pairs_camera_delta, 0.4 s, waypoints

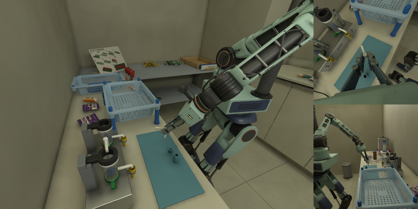R 42 101 582, -57 54 62, 44 -43 78, 13. Base. Camera 509, 3 -87 -49

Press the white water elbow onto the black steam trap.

position x=-52 y=-41 z=-11 rotation rx=+1.2 ry=-25.2 rz=-12.8 grip=-13 | base forward=+0 left=+0 turn_left=+0.0
